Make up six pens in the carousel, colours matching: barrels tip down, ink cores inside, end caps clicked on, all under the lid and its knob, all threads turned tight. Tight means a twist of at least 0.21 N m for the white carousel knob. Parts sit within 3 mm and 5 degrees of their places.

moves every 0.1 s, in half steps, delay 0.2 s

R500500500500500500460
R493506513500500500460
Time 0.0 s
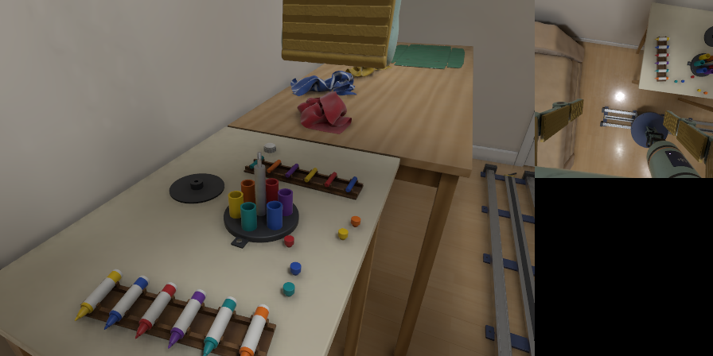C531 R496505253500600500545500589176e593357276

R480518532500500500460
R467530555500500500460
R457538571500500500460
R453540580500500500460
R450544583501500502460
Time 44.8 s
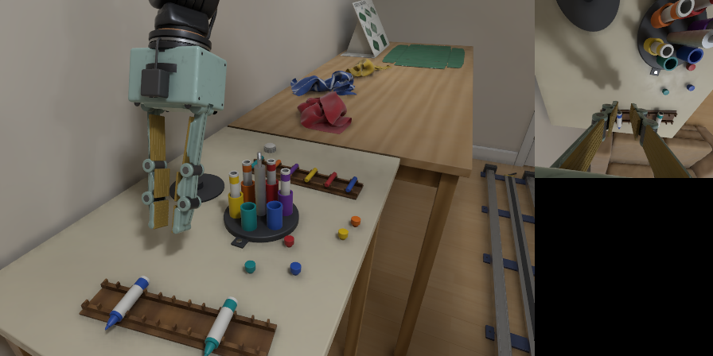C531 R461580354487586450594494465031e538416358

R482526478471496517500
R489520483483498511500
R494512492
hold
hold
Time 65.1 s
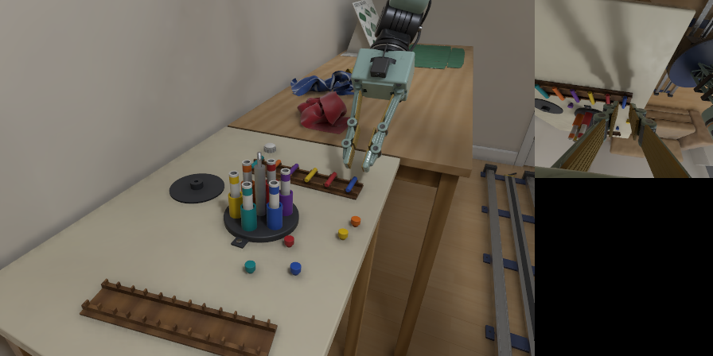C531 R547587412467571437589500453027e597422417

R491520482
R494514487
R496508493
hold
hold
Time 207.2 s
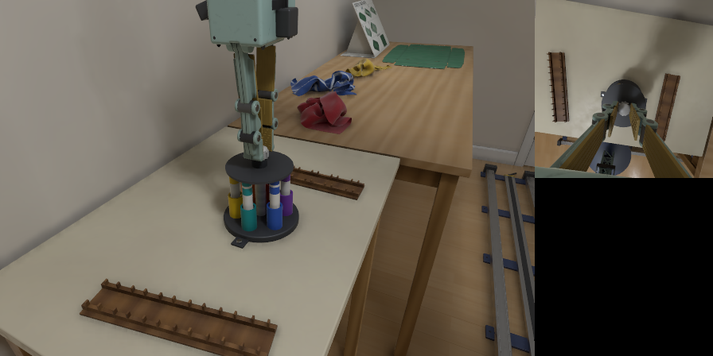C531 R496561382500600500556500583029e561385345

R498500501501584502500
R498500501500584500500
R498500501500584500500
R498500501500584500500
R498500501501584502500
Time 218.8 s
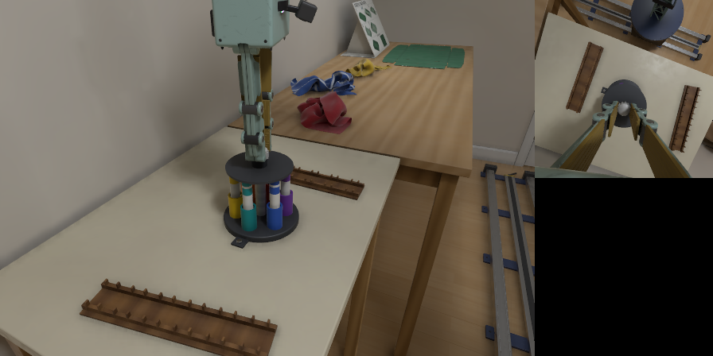C531 R496561382500600500476500403029e561385345

hold
R500500500500486500500
R500500500500456500500
R500500500500428500500
R500500500500418500500
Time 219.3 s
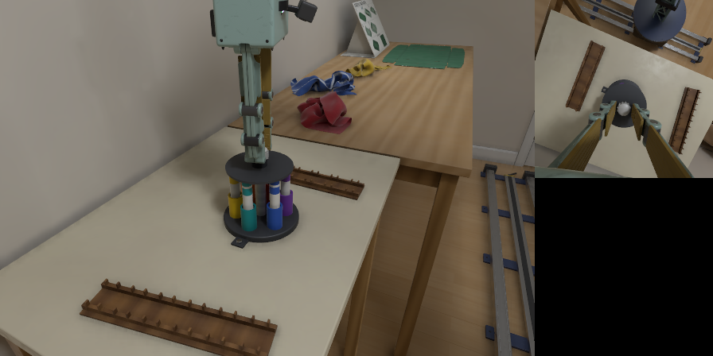C531 R496561382500600500489500401039e561385345

R500500500500416500500
R500500500500416500500
R500500500500416500500
R500500500500418500500
R500500500500418500500
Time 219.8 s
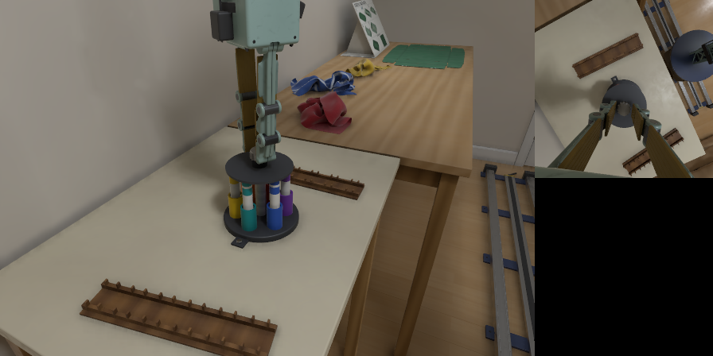C531 R496561382500600500561500421039e561385345

R500500500500416500500
R500500500500416500500
R500500500500418500500
R500500500500418500500
R500500500500416500500
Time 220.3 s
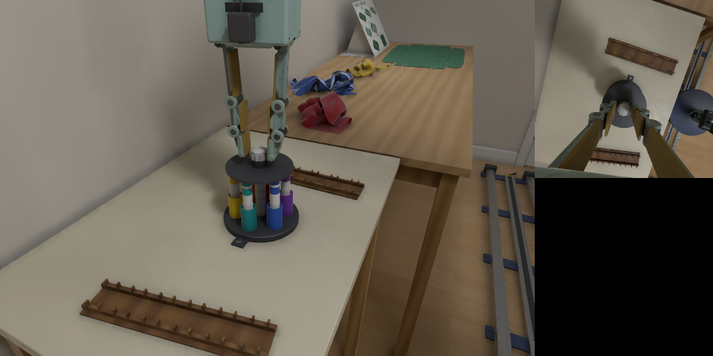C531 R496561382500600500599500484039e561385345

R500500500500416500500
R500500500500416500500
R500500500500416500500
R500500500500418500500
R500500500500418500500
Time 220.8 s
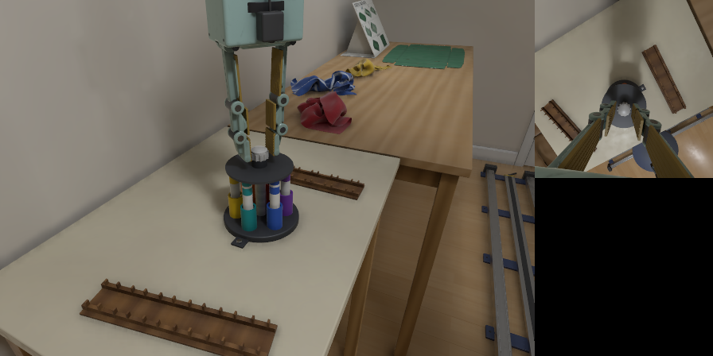C531 R496561382500600500582501557039e561386345

R500500500500416500500
R500500500500416500500
R500500500500418500500
R500500500500418500500
R500500500500416500500
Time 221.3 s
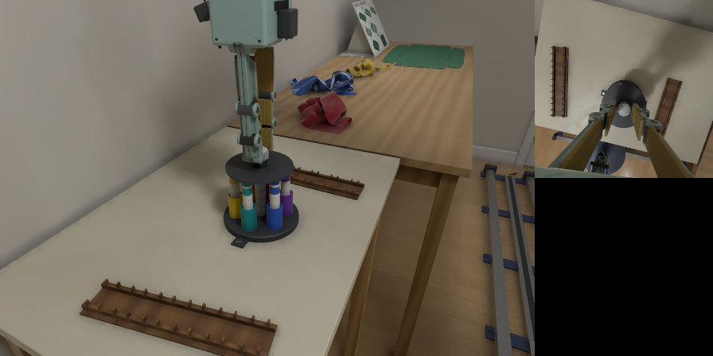C531 R496561382500600499520501598039e561386345

R500500500500416500500
R500500500500418500500
R500500500500418500500
R500500500500418500500
R500500500500444500500
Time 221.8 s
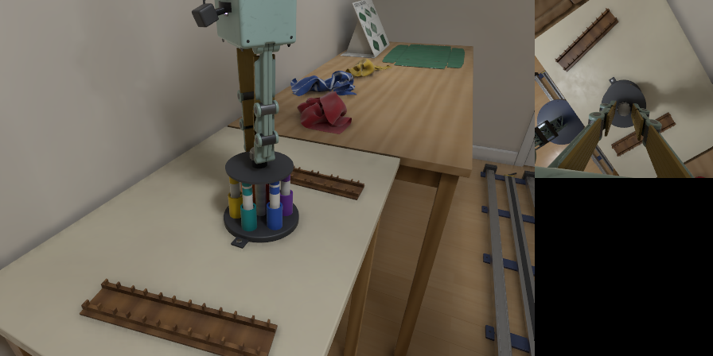C531 R496561382500600500447501585039e561386345

R500500500501476502500
hold
R500500500500502500478
hold
R500500500
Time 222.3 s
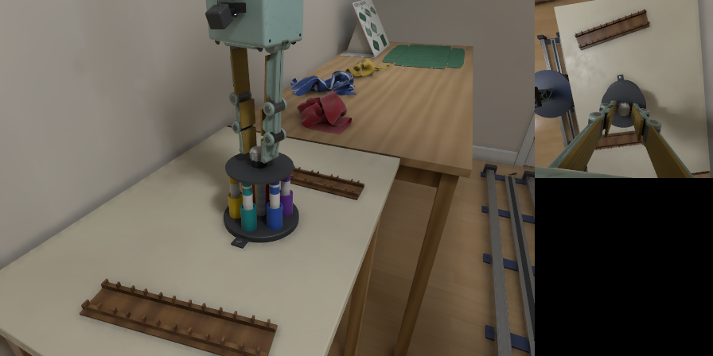C531 R496561382500600500428500569039e561386345

hold
R500498500500502500500
R500498500500528500500
R500498500500562500500
R500498500500582500500
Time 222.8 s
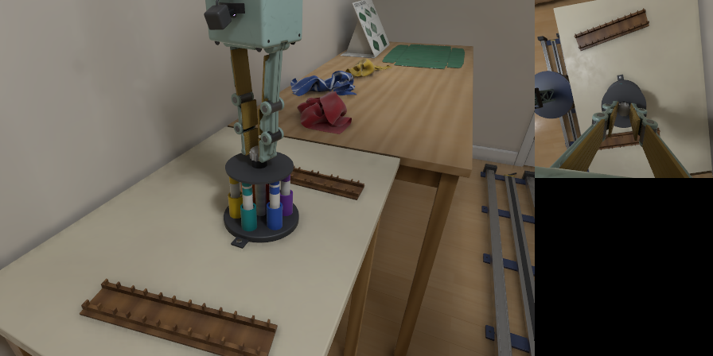C531 R496561382500600500433501574029e561386345

R500498500500586500500
R500498500500586500500
R500498500500586500500
R500498500500586500500
R500498500500586500500
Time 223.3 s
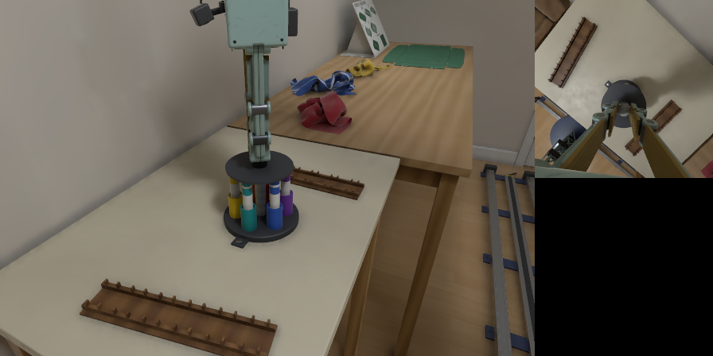C531 R496561382500600500503500600029e561386345

R500498500500584500500
R500498500500582500500
R500498500500582500500
R500498500500584500500
R500498500500584500500
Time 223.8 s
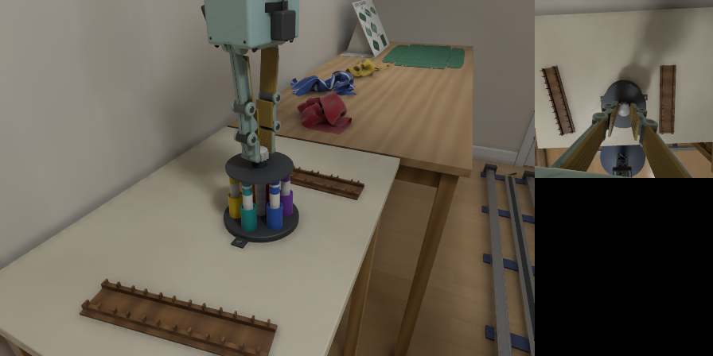C531 R496561382500600500572500570029e561386345

R500498500500582500500
R500498500500582500500
R499498498500584500500
R499500498500584500500
R498500501500584500500
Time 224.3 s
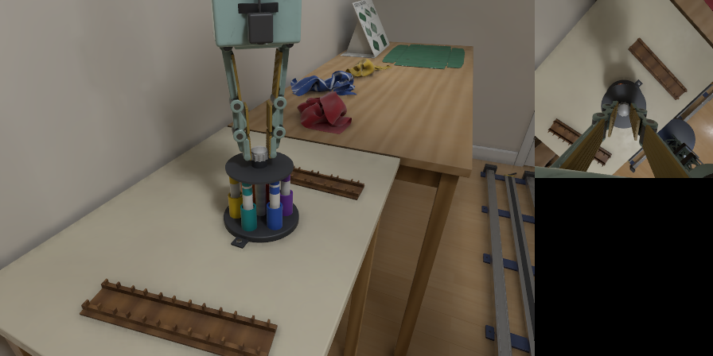C531 R496561382500600500600500502030e561386345

R498500501501584502500
R498500501501584502500
R498500501500584500500
R497500499500568500500
hold
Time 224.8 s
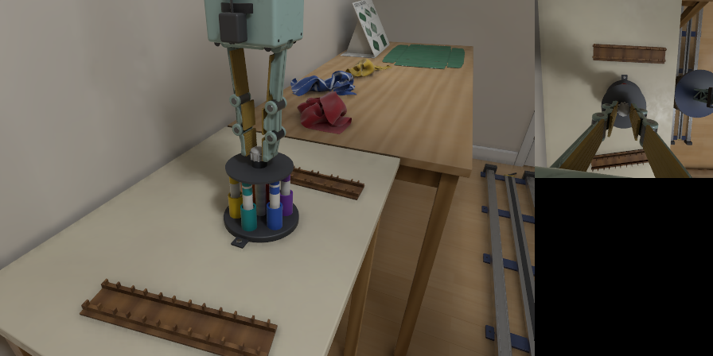C531 R496561382501600500575500433030e561386345

R498500501500510500500
hold
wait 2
R500500500500500500520
hold
hold
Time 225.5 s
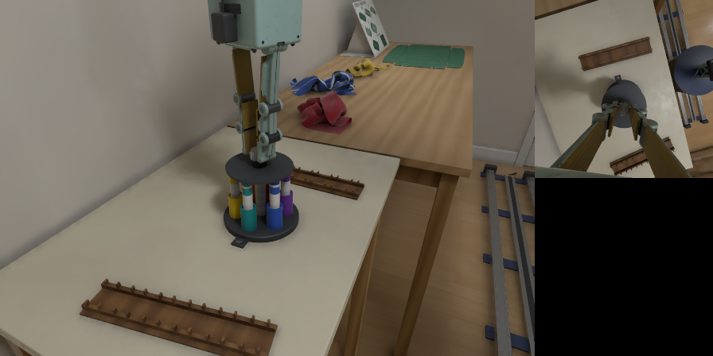C531 R496561382500600500563500423030e561386345

hold
R500500500
hold
R500486500
R500462500
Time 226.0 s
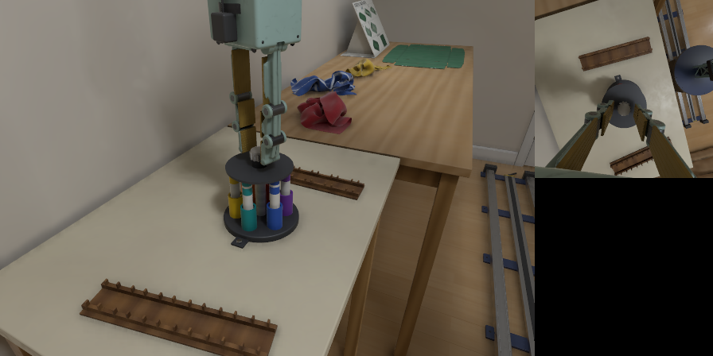C531 R496561382500600500563500423050e561386344

R500438500
R500428500
R500424500500500500540
R500422500
R498428501
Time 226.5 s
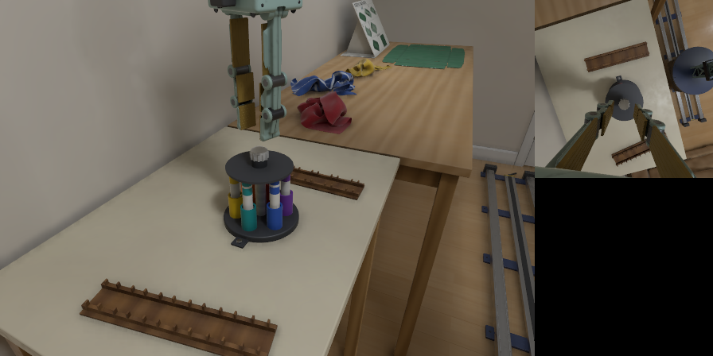C531 R496547382500600501563501423050e568378340

R498444501
R500464500
R500484500
hold
hold
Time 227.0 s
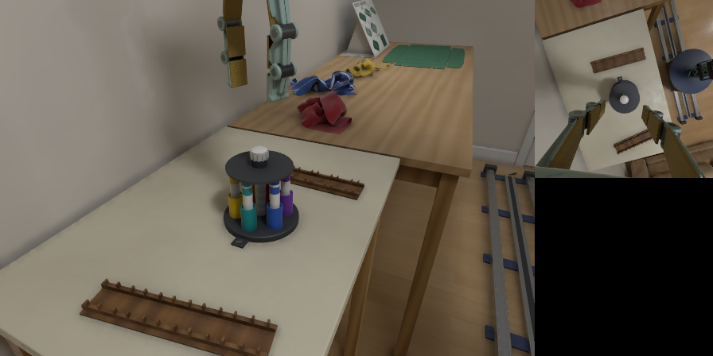C531 R496534382500600501563501423090e575373336

hold
hold
hold
hold
hold
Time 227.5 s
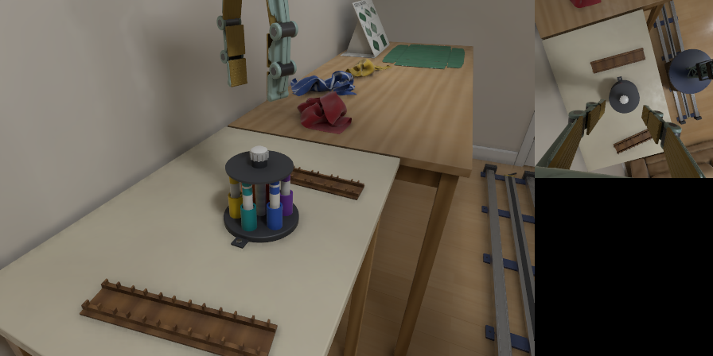C531 R496534382500600500563500423090e574373337

hold
hold
hold
hold
